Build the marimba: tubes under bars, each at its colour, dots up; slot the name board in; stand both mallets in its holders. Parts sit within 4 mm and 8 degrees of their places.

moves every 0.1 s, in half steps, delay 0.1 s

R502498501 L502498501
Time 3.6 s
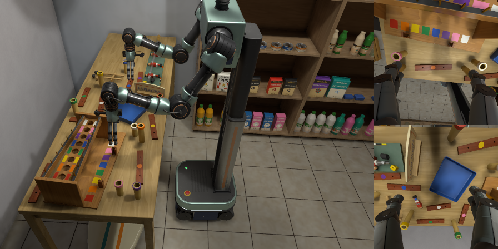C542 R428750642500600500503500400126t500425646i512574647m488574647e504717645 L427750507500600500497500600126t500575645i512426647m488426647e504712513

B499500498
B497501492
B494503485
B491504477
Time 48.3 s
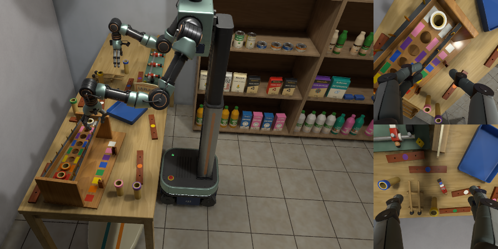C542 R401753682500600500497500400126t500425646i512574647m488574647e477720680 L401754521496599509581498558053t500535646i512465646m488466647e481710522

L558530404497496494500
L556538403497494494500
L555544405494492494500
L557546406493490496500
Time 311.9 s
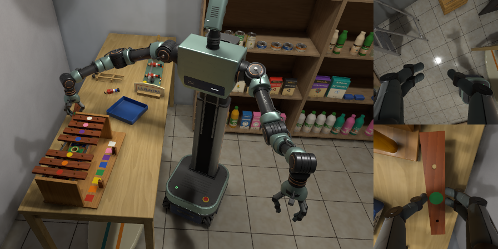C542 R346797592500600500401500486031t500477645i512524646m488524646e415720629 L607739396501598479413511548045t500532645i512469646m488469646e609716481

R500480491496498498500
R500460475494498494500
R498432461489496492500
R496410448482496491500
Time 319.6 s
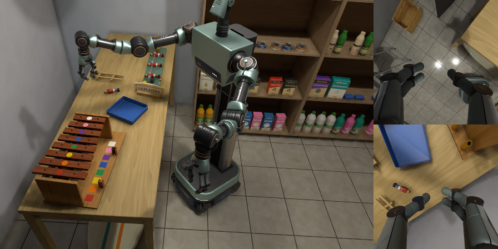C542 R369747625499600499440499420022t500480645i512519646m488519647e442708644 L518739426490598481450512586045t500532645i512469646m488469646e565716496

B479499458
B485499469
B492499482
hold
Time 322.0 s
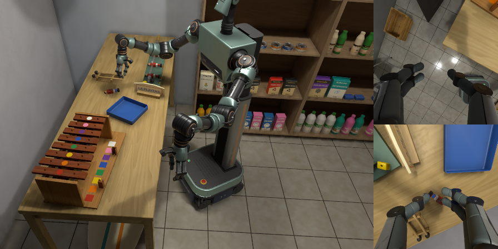C542 R411775669496599490458489410022t500480645i512519646m488519647e478745705 L501739439488598483460511591045t500532645i512469646m488469646e554716504

R600534533508476498500
R584532525506478497500
R561528517504484497500
R534526509501492498500
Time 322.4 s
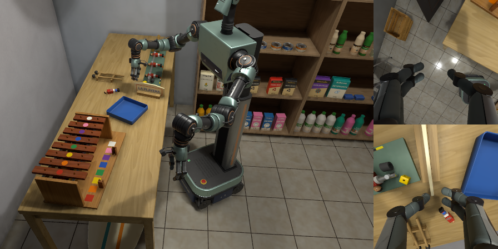C542 R431783675498600495474494404022t500480645i512519646m488519647e492743725 L501739439488598482460511591045t500532645i512469646m488469646e554716505

R513524505
R504516502
hold
hold
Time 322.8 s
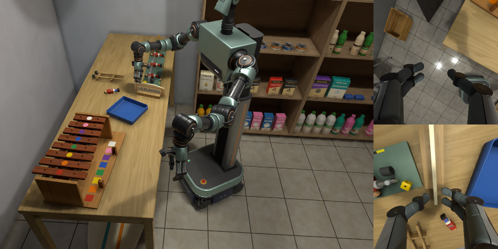C542 R434787675499600495476495403022t500480645i512519646m488519647e495742728 L501739439488598482460511591045t500532645i512469646m488469646e554716505

hold
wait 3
R499498502
hold
hold
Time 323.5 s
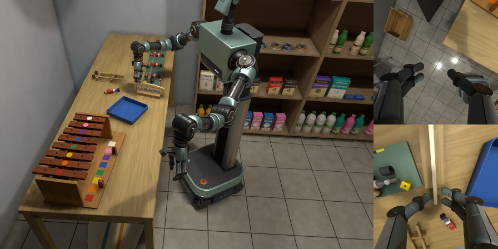C542 R433787675499600495476495403022t500480645i512519646m488519647e495743728 L501739439488598482460511591045t500532645i512469646m488469646e554716505

hold
R502518501
R501534503
R501538503
R501528503
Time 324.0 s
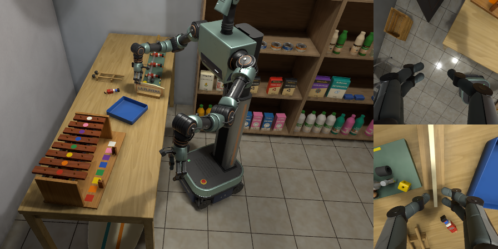C542 R433791675499600495476495403022t500480645i512519646m488519647e496745726 L501739439488598482460511591045t500532645i512469646m488469646e554716505

R501516503
hold
hold
Rt500504500i500497500m500495500
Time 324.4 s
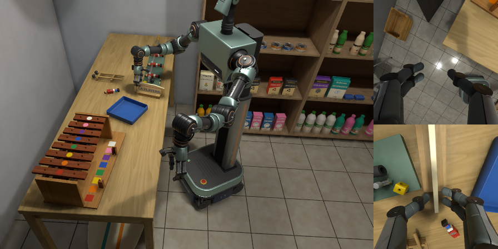C542 R433795675499600495476495403022t500480645i512519646m488519647e498747725 L501739439488598482460511591045t500532645i512469646m488469646e554716505

Rt500505500i500496500
Rt500505500m500494500
Rt500505500i500496500m500494500
Rt500505500i500496500m500494500
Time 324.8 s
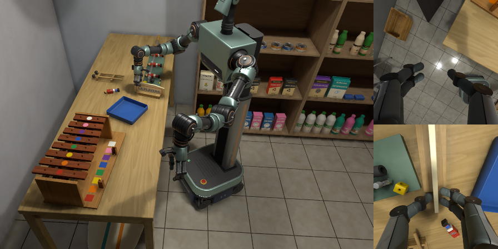C542 R433795675499600495476495403013t500485645i512516646m488514647e498747725 L501739439488598482460511591045t500532645i512469646m488469646e554716505

Rt500505500i500496500m500494499
Rt500505500i500496500m500494499
Rt500499500i500496501m500499500
Ri500496500
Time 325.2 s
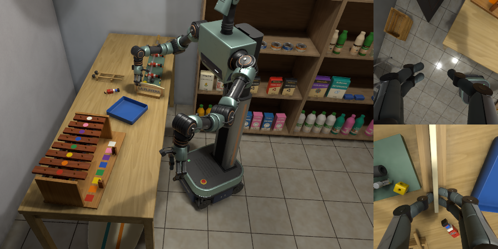C542 R433795675499600495476495403006t500488646i512512646m488511647e498747725 L501739439488598482460511591045t500532645i512469646m488469646e554716505

Rt500506498i500498499m500495498
Rt500515494i500493497m500489496
Rt500522490i500488494m500484493
Rt500522488i500485492m500482491
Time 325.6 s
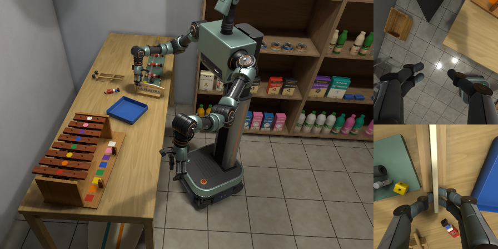C542 R433795675499600495476495403004t500490646i512511647m488510647e498747725 L501739439488598482460511591045t500532645i512469646m488469646e554716505

Rt500521489i500484492
Rm500481491
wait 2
R502480501500498500500
R503458499
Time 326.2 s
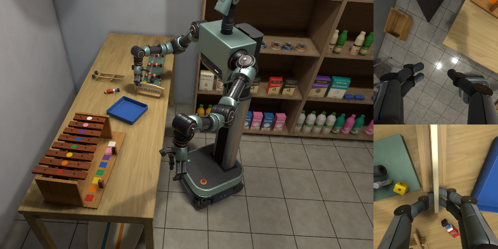C542 R433795675499600495476495403003t500490645i512510646m488510647e498747725 L501739439488598482460511591045t500532645i512469646m488469646e554716505

R503440499
R504428500
R507426495
R512430490
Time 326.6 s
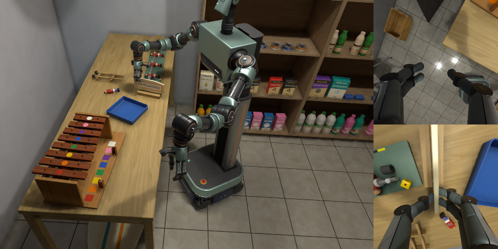C542 R433783675498600495477495403003t500490645i512510646m488510647e494741729 L501739439488598482460511591045t500532645i512469646m488469646e554716505

R512444490
R507466495
R504484500
hold
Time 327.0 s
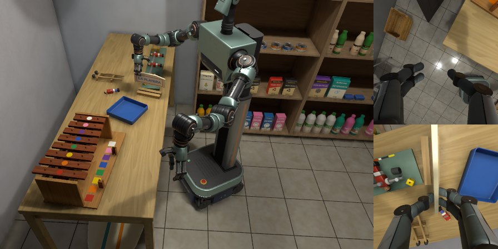C542 R435773673498600495477495403003t500490645i512510646m488510647e490736730 L501739439488598482460511591045t500532645i512469646m488469646e554716505

R504498502
hold
hold
hold
B502500504
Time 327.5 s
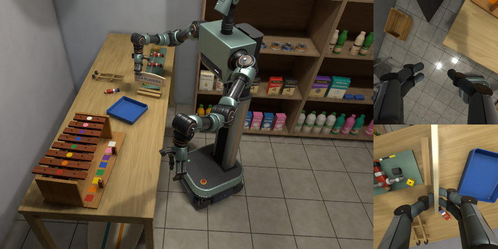C542 R435772673499600495477495403003t500490645i512510646m488510647e490736730 L501739439488598482460511591045t500532645i512469646m488469646e554716505

B506501515
B512502531
B518502547
B523503559
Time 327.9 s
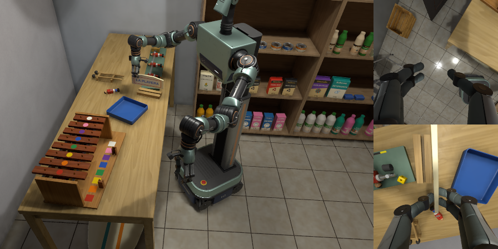C542 R430772663499600495483494402003t500490645i512510646m488510647e484736724 L511738433489598481455512588045t500532645i512469646m488469646e557716502

B525504565
B526505568
B525504565
B522503559
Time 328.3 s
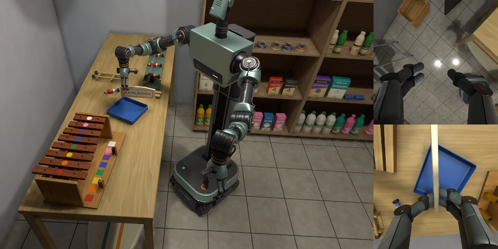C542 R419772630500600495500495400003t500490645i512510646m488510647e460736698 L538739418492598480440511579045t500532645i512469646m488469646e574716494

B518503548
B513502534
R502498505498500499500 B507501517
hold
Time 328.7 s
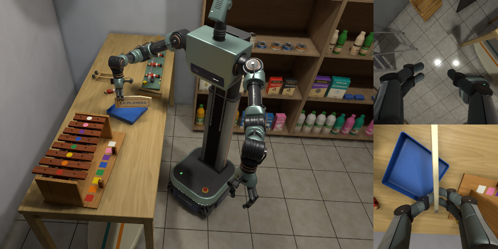C542 R415772600501600495516495401003t500490645i512510646m488510647e445736676 L566739409495598479429511569045t500532645i512469646m488469646e589716491

hold
hold
hold
hold
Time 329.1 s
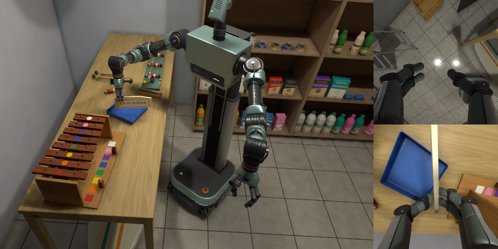C542 R415772601501600494516494401003t500490645i512510646m488510647e444736675 L566738410495598479428511569045t500532645i512469646m488469646e590716490

hold
hold
hold
hold
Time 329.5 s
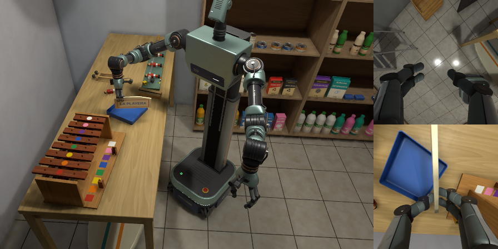C542 R415772600501600495516494401003t500490645i512510646m488510647e444736674 L566739409495598479428511569045t500532645i512469646m488469646e589716490

R502498501498502499500
R505496487496510498500
R509496471493520496500
R513494446486536492500
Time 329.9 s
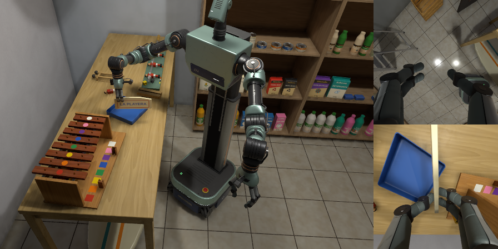C542 R416771598502600492511492401003t500490645i512510646m488510647e444737673 L566739410495598479428511569045t500532645i512469646m488469646e589716490

R517494425482550488500
R520494411481556485500
R522494403482560483500
R521494393483566482500
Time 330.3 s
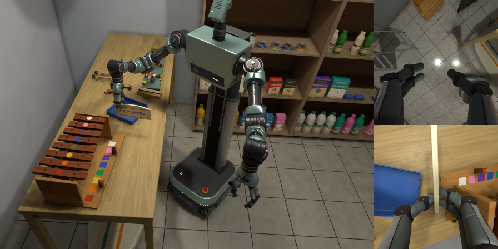C542 R419771581505597478473480406003t500490645i512510646m488510647e448748659 L566739409495598479428511569045t500532645i512469646m488469646e589716490

R519494388485566481500
R514498385489566483500
R507500384495566484500
R500502385504564484500t500520490i500483492
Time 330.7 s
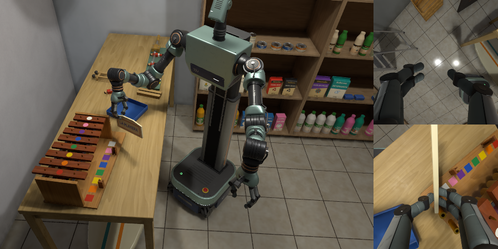C542 R422770555505594467429480433003t500490645i512510646m488510647e457757633 L566739409495598479428511569045t500532645i512469646m488469646e589716490

R497502383513564484500
R494500392521560486500
R491500402526560494500
R485502417526558502500
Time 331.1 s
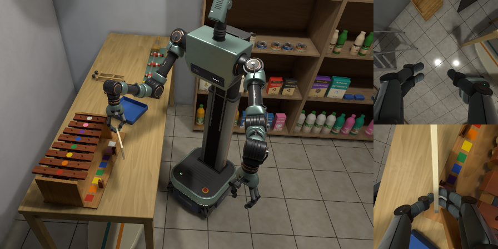C542 R422771533503597475406494466003t500490645i512510646m488510647e465751603 L566739409495598479428511569045t500532645i512469646m488469646e590716490

R482504436522552510500
R481506456516542513500
R482510470510532515500
R487516486506520510500
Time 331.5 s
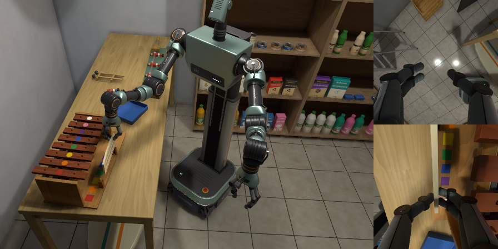C542 R418773517491599494401491506003t500490645i512510646m488509647e467736585 L566739409495598479428511569045t500532645i512469646m488469646e590717490

R494520499
R498514504
R499504506497500501500
hold
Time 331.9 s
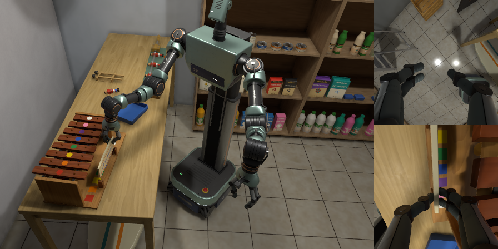C542 R417776516488599497401488511003t500490645i512510646m488509647e468733583 L566739409495598479428511569045t500532645i512469646m488469646e590717490

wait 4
R500498504
hold
R500498504
hold
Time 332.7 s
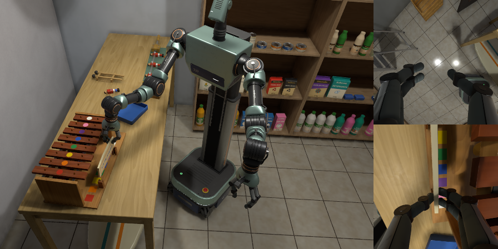C542 R416776516487599496401488511003t500490645i512510646m488509647e468734583 L566739409495598479428511569045t500532645i512469646m488469646e590716490

hold
R500502504502498501500
R498508504504496500500
R499514502
R499516502
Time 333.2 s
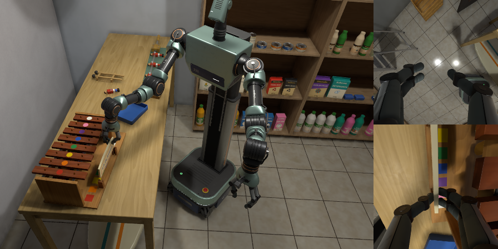C542 R416778516487599498401488509003t500490645i512510646m488510647e468733583 L566739409495598479428511569045t500532645i512469646m488469646e590716490

R500520504
R500522504
R499538506
R499552506
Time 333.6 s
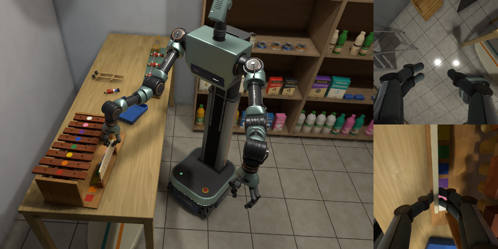C542 R416783516487599498401488509003t500490645i512510646m488510647e468734583 L566739409495598479428511569045t500532645i512469646m488469646e590716490

R499550506
R497534505499500497500
R497516505
R500502504
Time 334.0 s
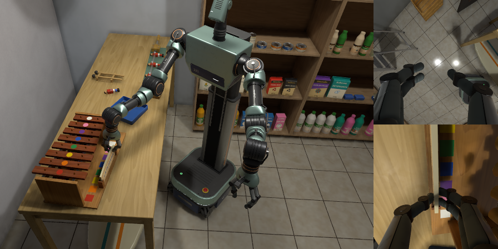C542 R415793516489599498401489509003t500490645i512510646m488510647e467734584 L566739409495598479428511569045t500532645i512469646m488469646e590716490

R500498504
hold
Rt500515493i500487494m500486494
Rt500505498i500495498m500495498
Rt500499500i500501500m500501500
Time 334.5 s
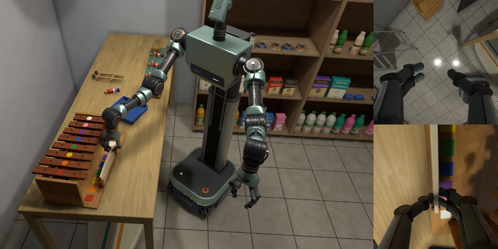C542 R415793516489599498401489509003t500490645i512510646m488510647e467734584 L566739409495598479428511569045t500532645i512469646m488469646e590716490

Rt500498500i500502500m500502500
Rt500497500i500503500m500503500
Rt500496500i500504500m500504500
Rt500494500i500505500m500505500
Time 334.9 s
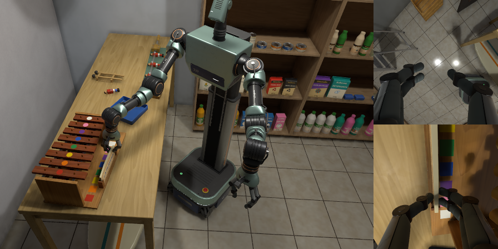C542 R415793516489599498401489509009t500487646i512513647m488512647e467734584 L566739409495598479428511569045t500532645i512469646m488469646e590716490

Rt500496500i500503500
hold
hold
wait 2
R505480503501498498500
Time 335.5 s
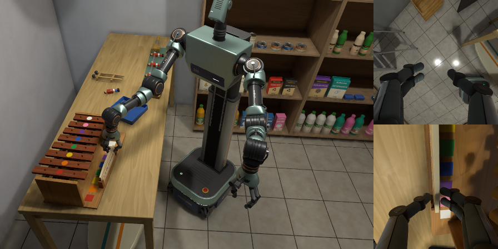C542 R415793516489599498401489509017t500482646i512516647m488517647e467734584 L566739409495598479428511569045t500532645i512469646m488469646e590716490

R510462503499498497500t500497499i500503500m500503499
R519456503499500493500
R530456507498502487500t500497500i500503500
R540448514493506478500
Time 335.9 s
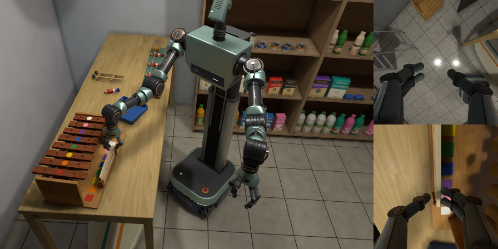C542 R417787516491600498401492509021t500480645i512518647m488518646e467734584 L566739409495598479428511569045t500532645i512469646m488469646e590716490

R540442523487510473500
R517436536481512481500
R493436551476514494500
R472438565473514508500
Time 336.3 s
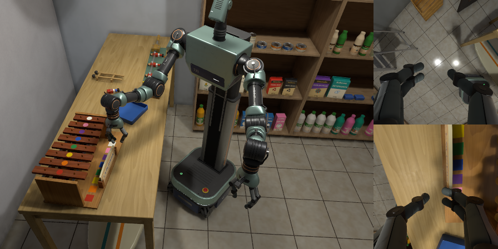C542 R425775520506599489401507515024t500479646i512520647m488520646e467740588 L566739409495598479428511569045t500532645i512469646m488469646e590716490

R461440574473516517500
R455446585475516516500
R451448596479514514500
R449462604488514505500
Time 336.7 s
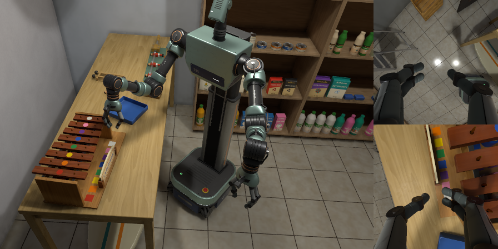C542 R417762535494595469403502525024t500479646i512520647m488520646e463751605 L566739409495598479428511569045t500532645i512469646m488469646e590716490

R446476610497514496500
R446502610506518492500
R448528602515522490500
R452554590520526488500
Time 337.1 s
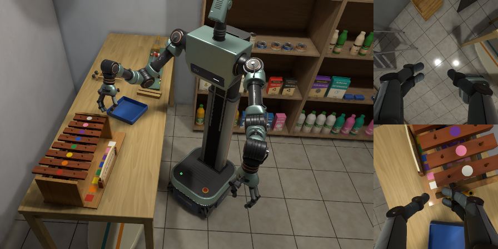C542 R405758558489594467407502536024t500479646i512520647m488520646e449750629 L566739409495598479428511569045t500532645i512469646m488469646e590716490

R456572579524528490500
R456586574525528491500
R459586569524528493500
R465580561521526495500
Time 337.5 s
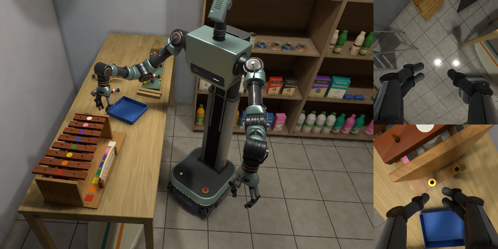C542 R395773576493598484416502555024t500479646i512520647m488520646e446749640 L566739409495598479428511569045t500532645i512469646m488469646e590716490

R473568551517522498500
R480550537513514498500
R489532526510510498500
R495514513
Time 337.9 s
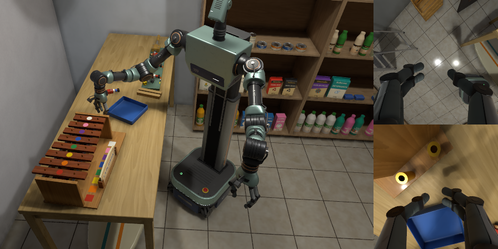C542 R389788587495600499426497568024t500479646i512520647m488520646e447750642 L566739409495598479428511569045t500532645i512469646m488469646e590716490

R500504504
hold
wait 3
R502498501
R503498499
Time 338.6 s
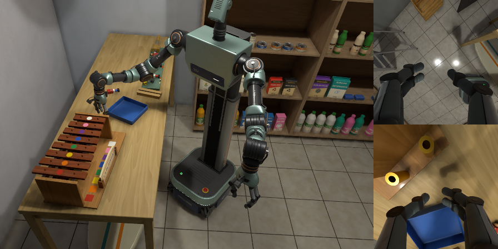C542 R388790589495600501428496569024t500479646i512520647m488520646e447750642 L566739409495598479428511569045t500532645i512469646m488469646e590716490

hold
hold
hold
B499495493
B496485478
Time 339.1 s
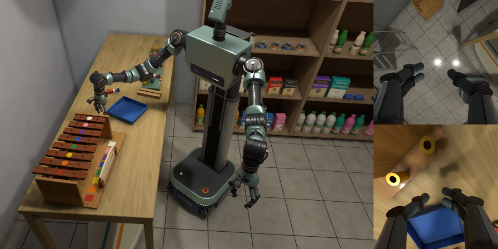C542 R388790588495600501428496569024t500479646i512520647m488520646e448750641 L566739409495598479428511569045t500532645i512469646m488469646e590716490

B492473461
B489464448
B487458441
B487459442
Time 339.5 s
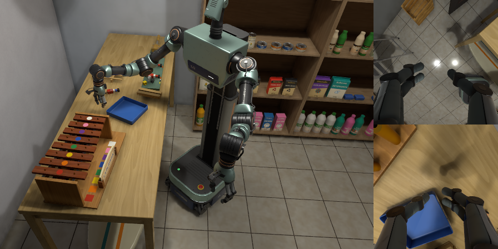C542 R380790615495600502436495576024t500479646i512520647m488520646e445750662 L538740418493598480436511576045t500532645i512469646m488469646e570717497

B489466450
B492477464
B497490483
hold
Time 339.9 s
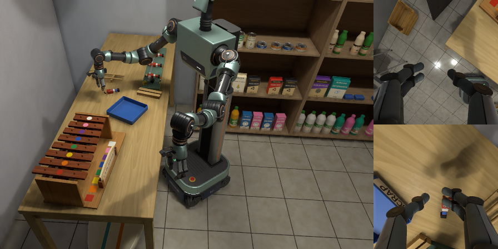C542 R372791658496600501448497585024t500479646i512520647m488520646e444750693 L499738440491598480448512585045t500532645i512469646m488469646e543716511

hold
hold
hold
hold
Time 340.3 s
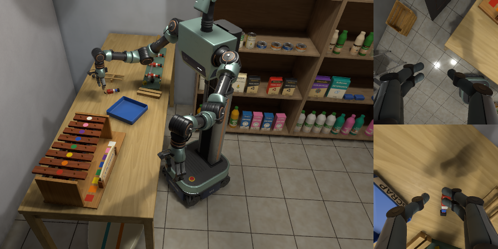C542 R373790656495600503448495585024t500479646i512520647m488520646e445750693 L499740437490598481449511585045t500532645i512469646m488469646e542716511

hold
hold
hold
hold
